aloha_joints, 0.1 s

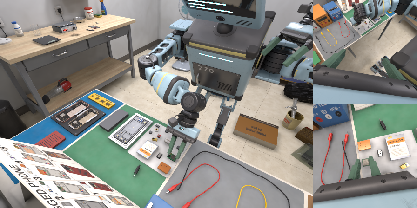R joints 114 2 -88 75 -127 82 76, 631 49 893, 53 -1 -85, -1 -100 1, 26. L joints 128 67 -22 141 129 -100 -144, 260 234 1189, 47 -42 -77, -76 -64 -11, 110. Torso joints 373. Base. Camera 984 209 1452, -63 -44 -64, -57 82 0
[2.233, 1.177, -0.376, 2.459, 2.259, -1.750, -2.506, 1.00, 1.986, 0.036, -1.541, 1.314, -2.219, 1.427, 1.324, 0.24, 0.373, 0.000, 0.000, 0.000]

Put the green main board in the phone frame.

[2.233, 1.177, -0.376, 2.459, 2.259, -1.750, -2.506, 1.00, 1.980, 0.037, -1.544, 1.313, -2.225, 1.421, 1.326, 0.24, 0.373, 0.000, 0.000, 0.000]
